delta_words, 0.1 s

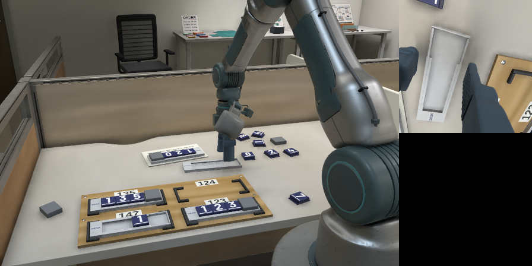R 87 489 1003, 2 99 -13, 18 -13 -97, 62. Base. Camera 532, 0 38 93, 100 0 0

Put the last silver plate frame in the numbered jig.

R down 3 away 3 tipaway 0 B500500500
